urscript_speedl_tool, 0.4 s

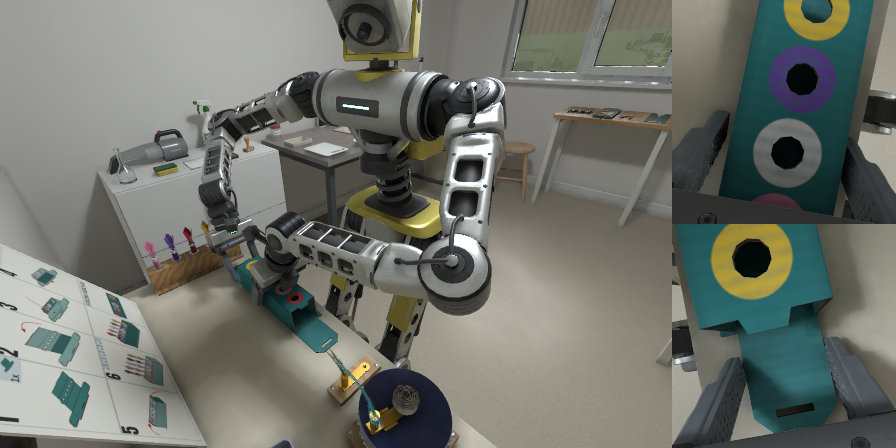R -255 494 633, 26 93 -27, -73 0 -69, 59. L -161 476 534, -29 91 30, 72 0 69, 78. Base. Camera 1294, -2 50 86, 100 4 0

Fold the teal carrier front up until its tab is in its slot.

speedl(in_tool([-0.022, 0.003, -0.013, 0.01, -0.37, -0.02]), a=5) # right
rq_move(79) # right
speedl(in_tool([-0.227, -0.002, -0.093, 0.00, -0.59, -0.01]), a=5) # left
rq_move(75) # left
set_base([0.000, 0.000, 0.000])
